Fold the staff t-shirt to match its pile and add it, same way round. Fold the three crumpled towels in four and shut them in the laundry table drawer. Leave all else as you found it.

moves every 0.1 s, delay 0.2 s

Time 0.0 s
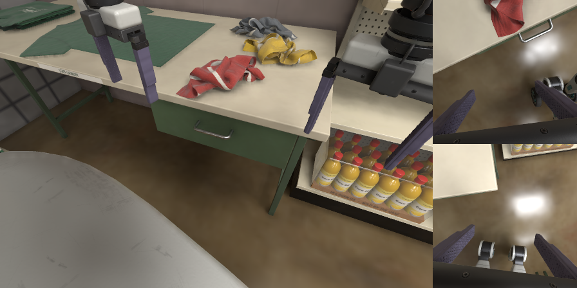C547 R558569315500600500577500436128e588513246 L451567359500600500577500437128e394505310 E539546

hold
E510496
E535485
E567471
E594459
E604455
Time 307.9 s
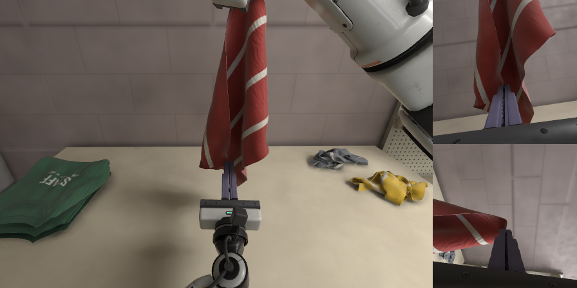C527 R516480371525516595520403511002e557515293 L508576371504476597600500496002e443606266 E500527

hold
hold
hold
hold
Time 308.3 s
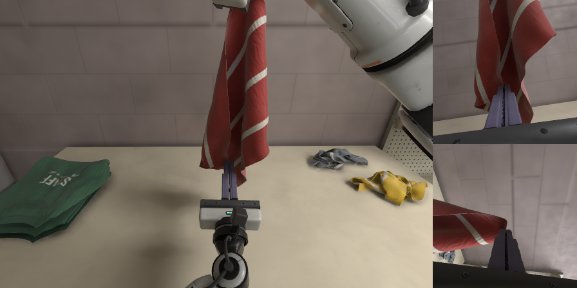C527 R516480371525516595520403511002e557515293 L508576371504476597600500496002e443606266 E500527

hold
hold
hold
hold
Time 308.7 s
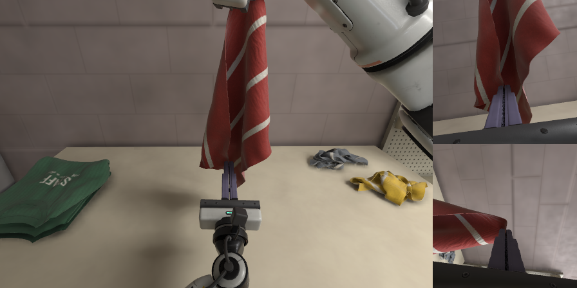C527 R516480371525516595520403511002e557515293 L508576371504476597600500496002e443606266 E500527

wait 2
L498499500500500501500
R505503498499496501500 L489492498499501506500
R509506495498493501500 L479483495498503512500
R512507494498492501500 L476479494497504515500
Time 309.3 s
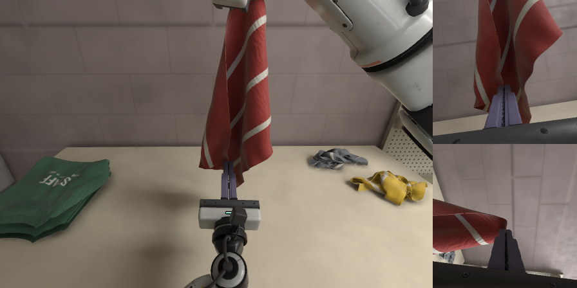C527 R517480370523517596520403512002e559516294 L506575370505477597600504496002e441606266 E500527

R511506495499491501500 L475479494498504516500e458490507
R512506495499491501500 L475480494498504516500
R512507495498491501500 L475480494498504516500
R511506494498491501500 L475479494498504515500
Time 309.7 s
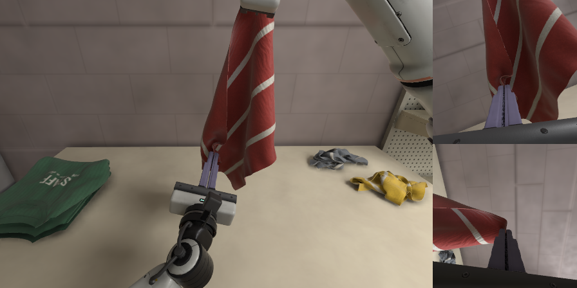C527 R522483368510519598519403517002e570521295 L495566368516483597596527489002e422603268 E500527

R511506494498492501500 L475480494497504515500
R511507495498492501500 L475480494497504516500
R511507495498491501500 L475480494497504516500
R512506494498491502500 L475481494497504515500e460461502
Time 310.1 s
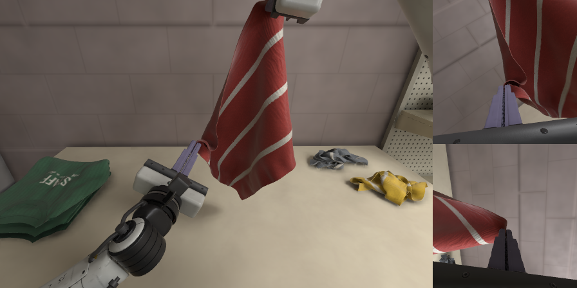C527 R527486365496522598518404522002e580527294 L484557365525492596586548482002e404591271 E500527

R512506494498491502500 L475481494498504515500e461459498
R511507494498491501500 L474481494498504516500
R511507494499491501500 L475481494497504515500
R510512493498490501500 L481480493497504515500
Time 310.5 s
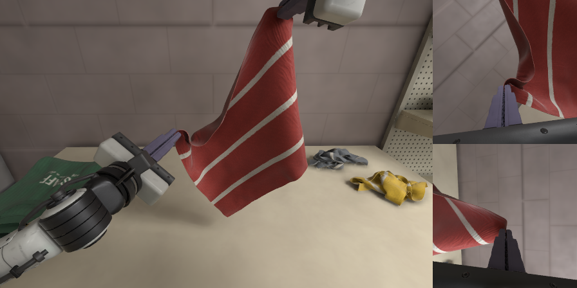C527 R532489363482524595516405527002e589533292 L472548362532502595570567475002e386573270 E500527

R509519492497489501500 L486480491497504515500
R509522492498488501500 L488480491497503515500
R509521492498487502500 L488480491497503515500
R509520491497487502500 L488480491497504514500
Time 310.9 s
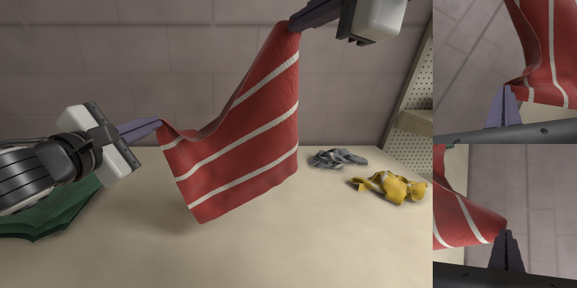C527 R536496359466526590513406532002e598542288 L465539359535513593552580469002e378558267 E500527

R508520491497487501500 L488480490498504514500
R508521491498487501500 L488480490498504515500
R509521491498488501500 L487480491497504515500
R510521491497488501500 L488480491497504515500
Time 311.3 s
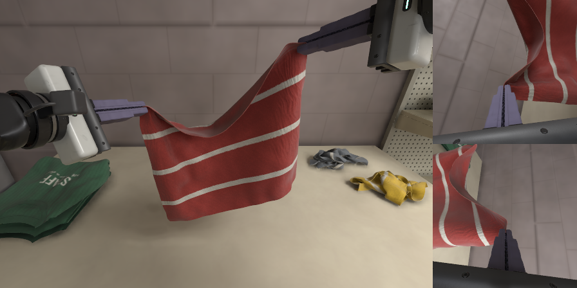C527 R540505355448528581508408537002e606552282 L459530354536524590531588464002e374546265 E500527

R509520490497487501500 L487480491497504515500
R509521490498487502500 L487480491498504515500
R509520491498488502500 L488481491498503513500
R505512494 L493488494499502508500
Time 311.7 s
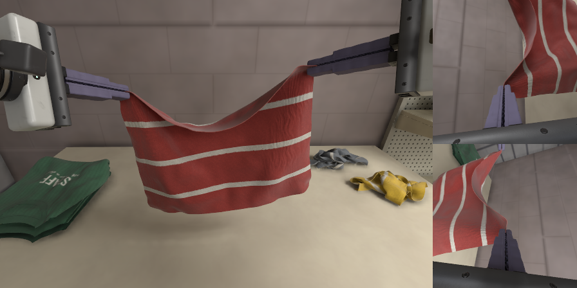C527 R544515351433529568503409541002e610561276 L454521350535536587508591459002e374538264 E500527

R502503498499498500500 L498496498
hold
hold
hold
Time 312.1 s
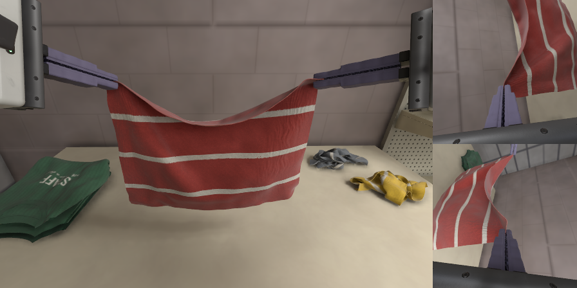C527 R546517349429529564501410543002e611563274 L452518349534539586501591458002e374535265 E500527

hold
hold
hold
hold
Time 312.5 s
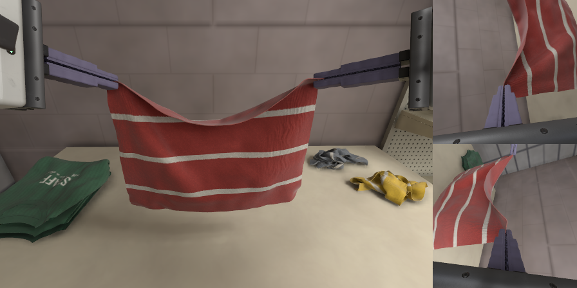C527 R546517349429530564501410543002e611563274 L452518349534539586501591458002e374536265 E500527

hold
hold
hold
hold
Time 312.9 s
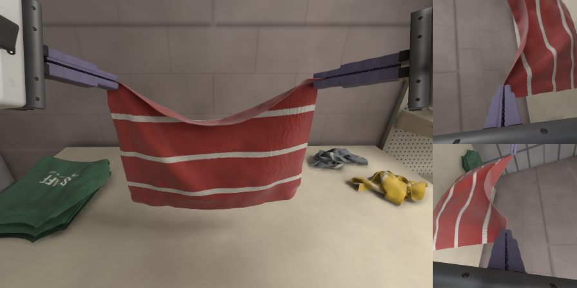C527 R546517349429530564501410543002e611563274 L452518349534539586501591458002e374536265 E500527

hold
hold
hold
hold
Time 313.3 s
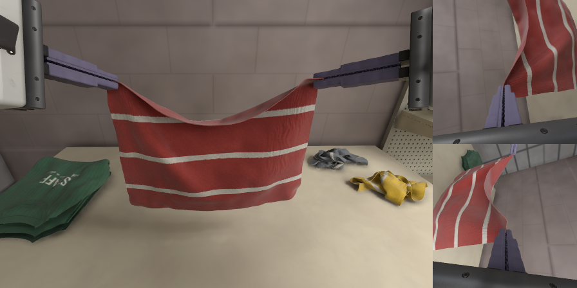C527 R546517349429530564501410543002e611563274 L452518349534539586501591458002e374536265 E500527

hold
hold
hold
hold
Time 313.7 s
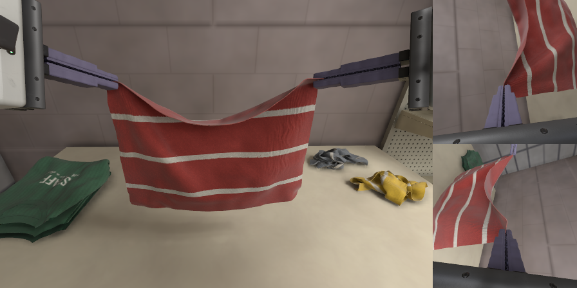C527 R546517349429530564501410543002e611563274 L452518349534539586501591458002e374536265 E500527

hold
hold
hold
hold
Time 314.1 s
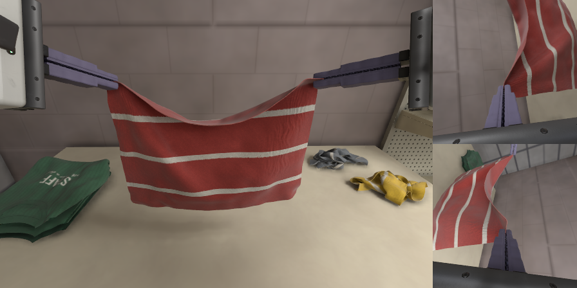C527 R546517349429530564501410543002e611563274 L452518349534539586501591458002e374536265 E500527

hold
hold
hold
hold
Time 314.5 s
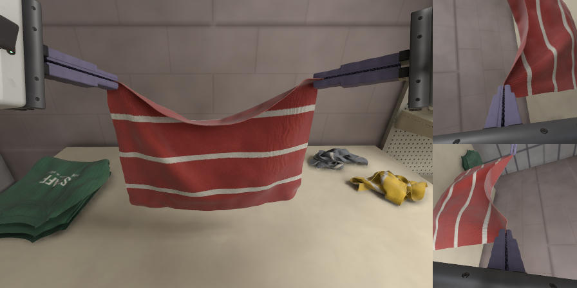C527 R546517349429530564501410543002e611563274 L452518349534539586501591458002e374536265 E500527

E500502
E500516
E500538
E500553
E500548
hold
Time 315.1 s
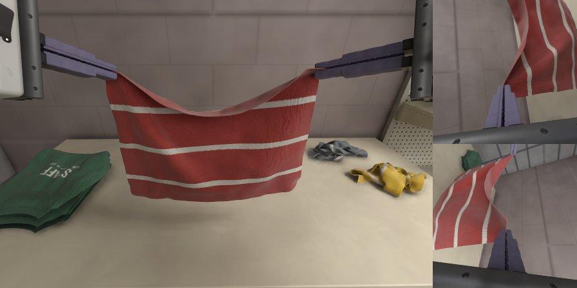C532 R546515350429530564501410543002e611561275 L452516349534539586501591458002e374533266 E500532

hold
hold
hold
hold
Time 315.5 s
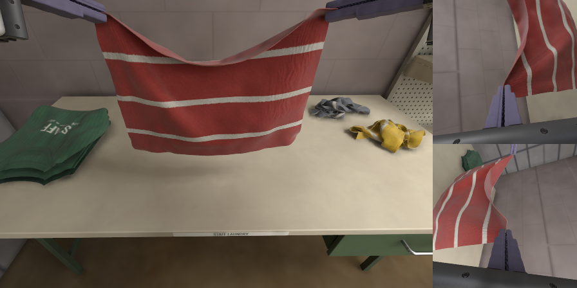C540 R546512351429530564501410543002e611558276 L452513351534539586501591458002e374530267 E500540

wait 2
R502514495499500499500 L498512494498500501500
R504528489497500499500 L496525488496500501500
R505533486496500500500 L495529485496500500500
R506532486496500500500 L495529485495500500500e489504481
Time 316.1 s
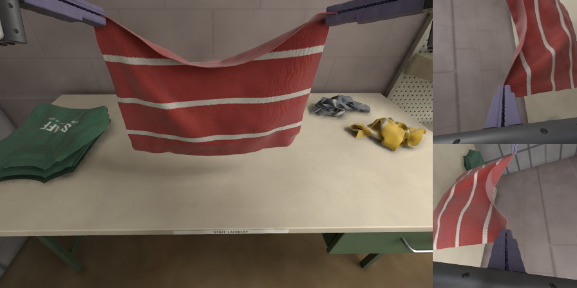C540 R547518349429532563500410545002e613562273 L451518348533542585500590456002e373532264 E500540

R505533486496499500500 L496530486495501500500
R505533486496499499500 L496529486496501500500
R505533486496500499500 L496529486496500500500
R505531488496500499500 L496528487495500500500
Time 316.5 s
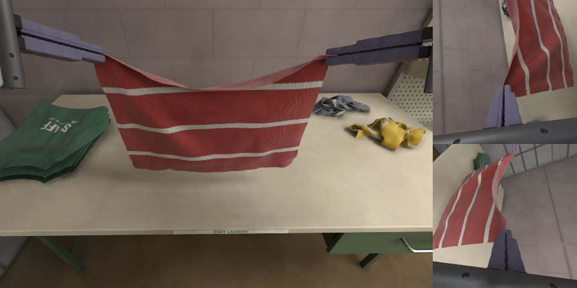C540 R549533343429535561500413550002e617570263 L449531342534547582500587450002e368535255 E500540

R503527499496499500500 L497525498
R501522510 L498521510498500500500
R500520516498500499500 L499520516498500500500
R500519516498500499500 L500519515498500501500
